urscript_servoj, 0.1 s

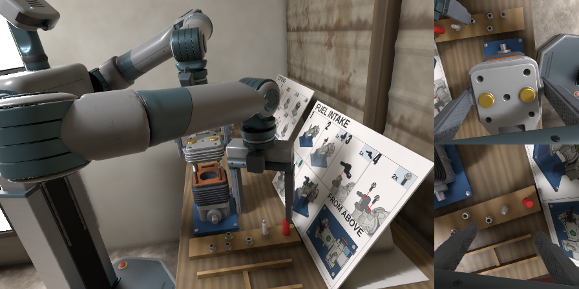R joints 98 32 -101 82 -82 84 -29, 700 -212 113, 0 1 -100, 98 -22 0, 98. L joints 112 6 -101 92 -68 81 7, 548 -84 213, 0 -1 -100, -97 -25 0, 112. Torso joints 684. Base. Camera 730 -701 493, -21 89 -39, 98 18 -13
servoj([1.7122, 0.5639, -1.7693, 1.4274, -1.4357, 1.4595, -0.5039]) # right
rq_move(59) # right
servoj([1.9546, 0.0961, -1.7577, 1.6115, -1.1926, 1.4076, 0.1287]) # left
rq_move(32) # left
set_torso([0.684])
set_base([0.000, 0.000, 0.0000])

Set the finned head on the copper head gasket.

servoj([1.7123, 0.5644, -1.7694, 1.4287, -1.4361, 1.4591, -0.5031]) # right
servoj([1.9533, 0.0928, -1.7654, 1.6217, -1.2060, 1.4012, 0.1404]) # left
rq_move(53) # left
set_base([0.000, 0.000, 0.0001])
